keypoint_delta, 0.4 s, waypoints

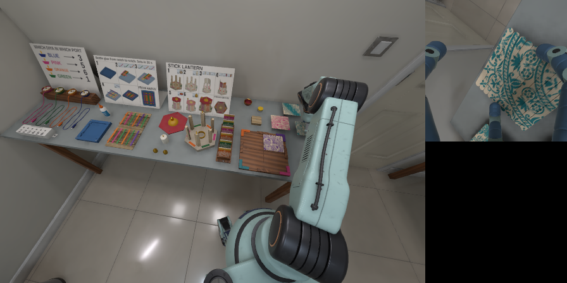R 606 673 549, 54 84 -9, -83 54 13, 117, tips 0 -73 147, 55 30 148, -56 30 148. Base. Camera 725, 0 84 55, 100 0 0

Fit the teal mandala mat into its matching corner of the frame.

R499487500488507499513491497t500500500i487497501m513498501 B500500500
